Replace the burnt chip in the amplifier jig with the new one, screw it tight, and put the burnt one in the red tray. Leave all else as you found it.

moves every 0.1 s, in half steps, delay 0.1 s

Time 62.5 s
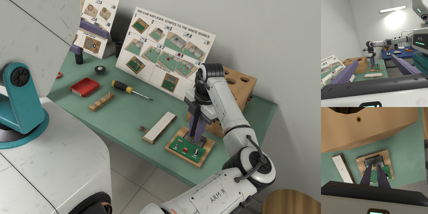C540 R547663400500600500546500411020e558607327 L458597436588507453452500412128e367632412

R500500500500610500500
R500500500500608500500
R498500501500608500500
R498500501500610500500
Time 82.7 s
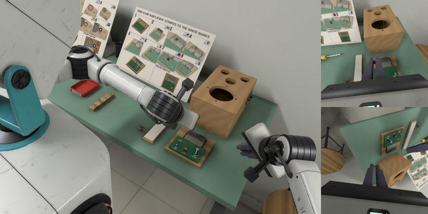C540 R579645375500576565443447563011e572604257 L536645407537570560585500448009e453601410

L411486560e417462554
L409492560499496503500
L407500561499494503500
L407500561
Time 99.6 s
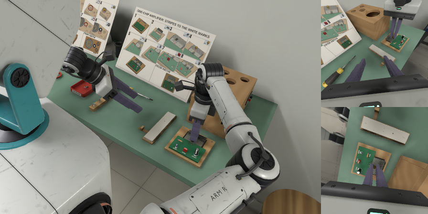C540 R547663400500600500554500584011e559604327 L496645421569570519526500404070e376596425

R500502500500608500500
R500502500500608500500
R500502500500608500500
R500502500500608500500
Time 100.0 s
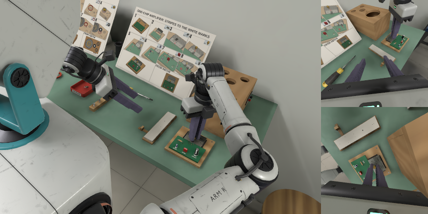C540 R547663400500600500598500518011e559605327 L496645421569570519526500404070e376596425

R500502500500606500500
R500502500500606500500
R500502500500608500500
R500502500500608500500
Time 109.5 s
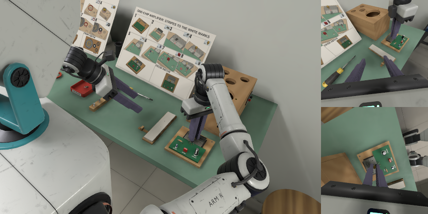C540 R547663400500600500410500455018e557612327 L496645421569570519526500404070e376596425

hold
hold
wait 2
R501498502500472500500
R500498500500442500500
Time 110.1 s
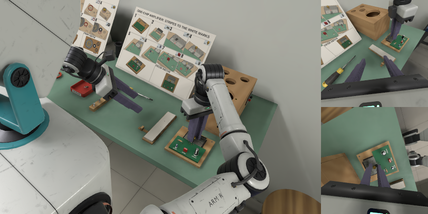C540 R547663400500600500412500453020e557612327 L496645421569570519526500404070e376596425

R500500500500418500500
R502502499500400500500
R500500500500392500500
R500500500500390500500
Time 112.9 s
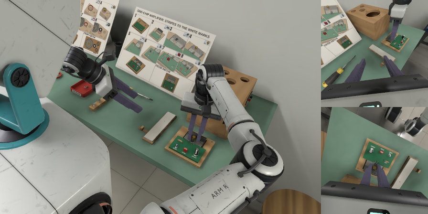C540 R547663400500600500401500515020e560601326 L496645421569570519526500404070e376596425

R500500500499472498500
hold
R500500500500500500500
R500500500500502500480
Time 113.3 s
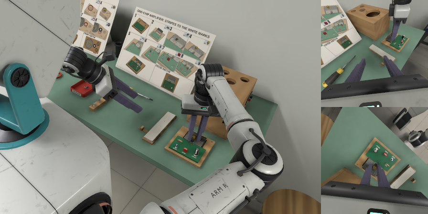C540 R547663400500600500400500503020e560601326 L496645421569570519526500404070e376596425

hold
R500500500500500500500
hold
hold
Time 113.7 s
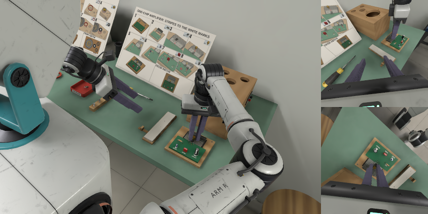C540 R547663400500600500400500503011e560601326 L496645421569570519526500404070e376596425

hold
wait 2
R500500500500528500500
R500500500500558500500
R500500500500582500500e498512501
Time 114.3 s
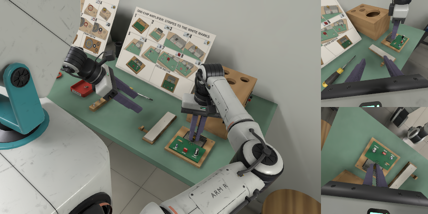C540 R547663400500600500403500524011e560601326 L496645421569570519526500404070e376596425

R500500500500600500500
R500500500500608500500
R500500500500610500500
R500500500500610500500
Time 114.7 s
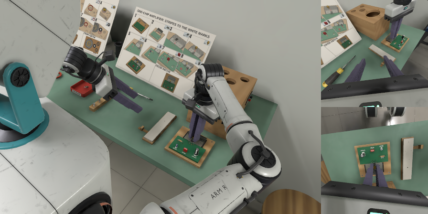C540 R547663400500600500440500580011e559603326 L496645421569570519526500404070e376596425

R500500500500608500500
R500500500500608500500
R500500500500610500500
R500500500500610500500
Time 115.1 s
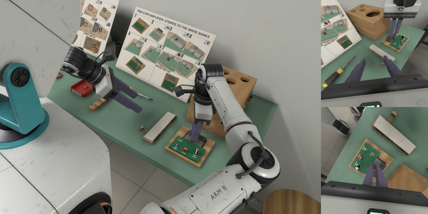C540 R547663400500600500528500596011e559604327 L496645421569570519526500404070e376596425

R500500500500610500500
R500500500500610500500
R500500500500608500500
R500500500500608500500
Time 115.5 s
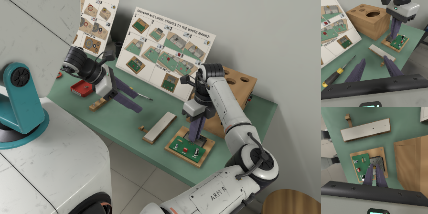C540 R547663400500600500585500553011e559605327 L496645421569570519526500404070e376596425

R500500500500610500500
R500500500500610500500
R500500500499610498500
R500500500499608498500
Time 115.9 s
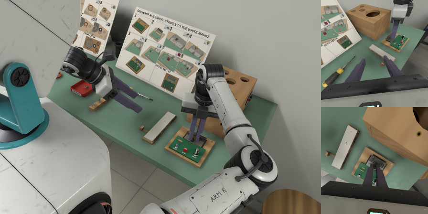C540 R547663400500600500596500473011e559606327 L496645421569570519526500404070e376596425

R500502500500608500500
R500502500500610500500
R499500498500610500500
R499500498500610500500
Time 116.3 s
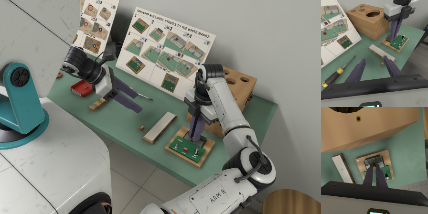C540 R547663400500600500536500407011e558608327 L496645421569570519526500404070e376596425

R500500500500610500500e495518503
R500500500500608500500
R500502500500608500500
R500500500500610500500
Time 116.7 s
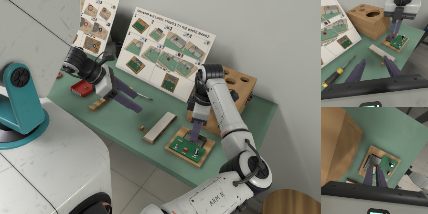C540 R547663400500600501466501406011e558610327 L496645421569570519526500404070e376596425

R500500500498606501500
R500500500498582501500
R500500500500554500514
R500502500500526500509
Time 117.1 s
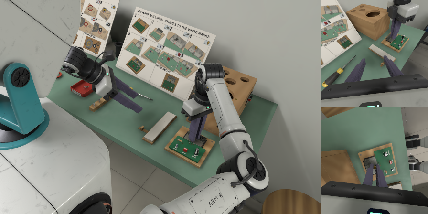C540 R547663400500600500412500453011e557612327 L496645421569570519526500404070e376596425

R500500500500508500500
hold
hold
hold
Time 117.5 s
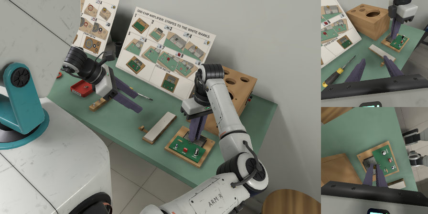C540 R547663400500600500410500456014e557612327 L496645421569570519526500404070e376596425

hold
hold
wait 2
R500500500500472500500
R500500500500442500500
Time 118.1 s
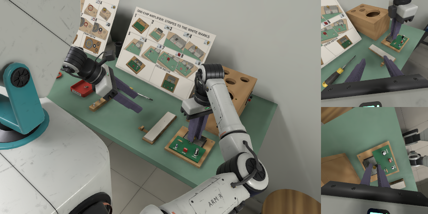C540 R547663400500600500414500449020e557612327 L496645421569570519526500404070e376596425

R500500500500416500500
R500500500500400500500
R500500500500394500500
R500500500500392500500
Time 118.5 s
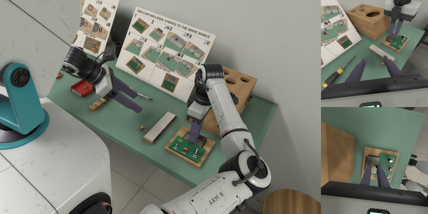C540 R547663400500600500459500409020e557611327 L496645421569570519526500404070e376596425

R500500500500390500500
R500500500500390500500
R500500500500390500500
R500500500500390500500
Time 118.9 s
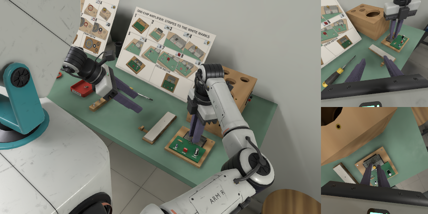C540 R547663400500600500539500408020e558608327 L496645421569570519526500404070e376596425

R500500500500392500500
R500500500501392502500
R500500500500390500500
R500500500500390500500
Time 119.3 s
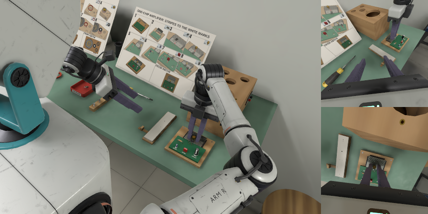C540 R547663400500600500594500467020e559606327 L496645421569570519526500404070e376596425

R498500501500390500500
R500500500500392500500
R500500500500392500500
R500500500500390500500
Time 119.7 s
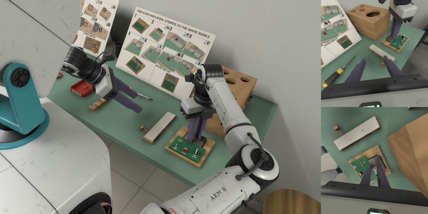C540 R547663400500600500588500547020e559605326 L496645421569570519526500404070e376596425

R500500500500390500500
R500500500500392500500
R500500500500392500500
R500500500498390501500
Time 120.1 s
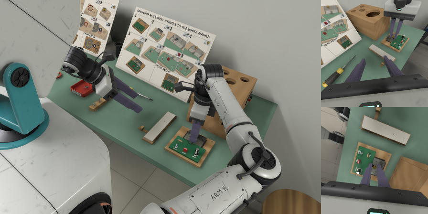C540 R547663400500600500525500597020e559603326 L496645421569570519526500404070e376596425

R500500500498390501500
R500500500500390500500
R500500500500392500500
R500500500500392500500
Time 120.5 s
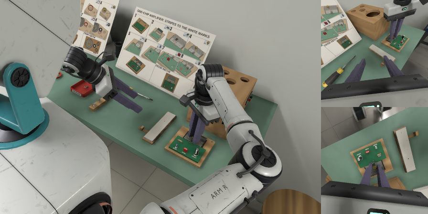C540 R547663400500600500438500578020e559602326 L496645421569570519526500404070e376596425

R500500500500390500500
R500498500500394500500
R500498500500418500500
R500500500500446500500
